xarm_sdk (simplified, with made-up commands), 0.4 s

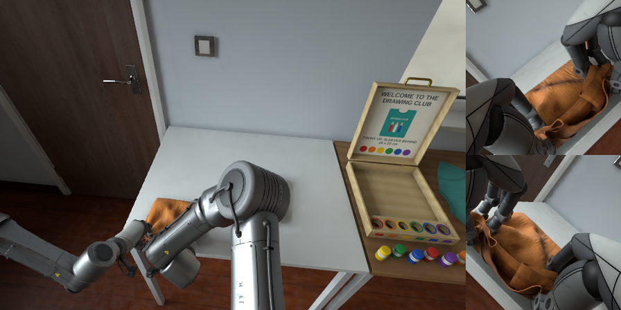R 572 24 28, 23 5 -97, 94 25 24, 3, tips 17 42 134, 24 62 136, 7 61 136, -11 55 132. L 565 144 29, 25 -7 -96, -95 16 -26, 1, tips 17 -42 134, 18 -59 136, 7 -60 135, -12 -53 131. Base. Camera 178 -171 863, 71 8 -70, 14 -99 4
right.set_servo_cartesian([572.2, 23.8, 27.6, 166.3, 0.9, 105.0])
right.set_gripper_position(27)
right.move_thumb(17.2, 41.9, 133.5)
right.move_index(23.7, 61.5, 135.7)
right.move_middle(7.0, 61.3, 135.7)
right.move_ring(-11.2, 55.4, 131.6)
left.set_servo_cartesian([564.9, 143.6, 29.3, -164.7, -1.7, -100.0])
left.set_gripper_position(11)
left.move_thumb(17.1, -41.6, 133.7)
left.move_index(18.1, -58.6, 135.6)
left.move_middle(6.7, -59.6, 135.3)
left.move_ring(-11.7, -53.0, 131.3)
base.move(0.0, 0.0, 0.0)

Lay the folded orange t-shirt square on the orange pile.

right.set_servo_cartesian([575.6, 23.2, 67.9, 166.9, -0.3, 106.0])
right.set_gripper_position(0)
right.move_thumb(20.2, 70.8, 120.5)
right.move_index(21.5, 42.6, 127.5)
right.move_middle(5.7, 51.1, 130.8)
right.move_ring(-11.1, 54.7, 131.4)
left.set_servo_cartesian([567.8, 145.1, 69.3, -167.0, -2.1, -99.1])
left.set_gripper_position(0)
left.move_thumb(20.1, -71.6, 120.7)
left.move_index(21.4, -38.8, 126.9)
left.move_middle(6.3, -50.5, 131.3)
left.move_ring(-11.6, -52.4, 131.0)
base.move(0.1, 0.1, 0.0)
